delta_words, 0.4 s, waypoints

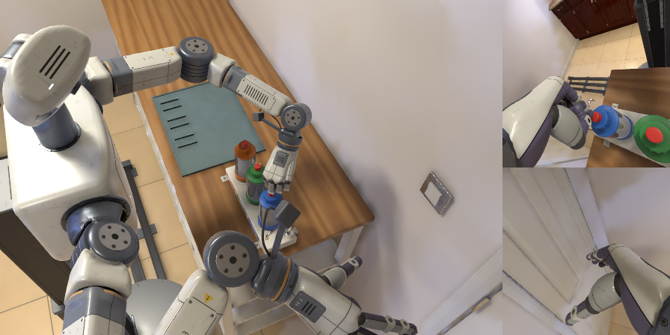R 185 603 218, 81 48 33, 43 -12 -90, 96, tips 15 -12 123, 21 106 124, 4 106 125, -13 107 122, -28 104 102. L 67 1038 690, 0 100 -2, 42 2 91, 0, tips 21 -44 80, 17 -48 124, 6 -44 75, -10 -40 66, -22 -39 60. Base. Camera 1269, 1 81 59, 100 -1 0

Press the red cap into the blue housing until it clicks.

R left 1 L up 2 away 2 tipnear 2 ccw 18 tipleft 1t500500500i500500500m500500500r500500500l500500500
